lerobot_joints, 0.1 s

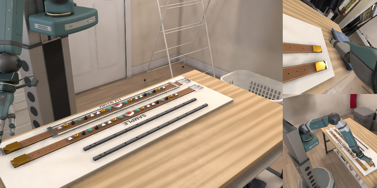R joints 63 59 94 -11 0, 354 -546 802, 0 -1 -100, 46 -89 1, 19, tips 60 98 80, 22 128 112, 4 136 116. Torso joints 682. Base. Camera 1165 -978 1382, -48 74 -47, 84 55 0
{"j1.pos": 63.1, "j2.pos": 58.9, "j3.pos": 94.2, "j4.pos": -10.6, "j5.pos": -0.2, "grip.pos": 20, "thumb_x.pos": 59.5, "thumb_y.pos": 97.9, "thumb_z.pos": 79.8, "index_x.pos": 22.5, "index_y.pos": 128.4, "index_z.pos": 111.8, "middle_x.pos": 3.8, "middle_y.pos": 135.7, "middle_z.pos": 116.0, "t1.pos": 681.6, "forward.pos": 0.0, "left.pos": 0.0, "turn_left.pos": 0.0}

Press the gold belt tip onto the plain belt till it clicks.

{"j1.pos": 63.1, "j2.pos": 58.9, "j3.pos": 94.2, "j4.pos": -10.6, "j5.pos": -0.3, "grip.pos": 0, "thumb_x.pos": 34.3, "thumb_y.pos": 57.1, "thumb_z.pos": 86.5, "index_x.pos": 17.4, "index_y.pos": 53.0, "index_z.pos": 126.1, "middle_x.pos": 5.8, "middle_y.pos": 45.1, "middle_z.pos": 85.6, "t1.pos": 681.6, "forward.pos": 0.0, "left.pos": 0.0, "turn_left.pos": 0.0}
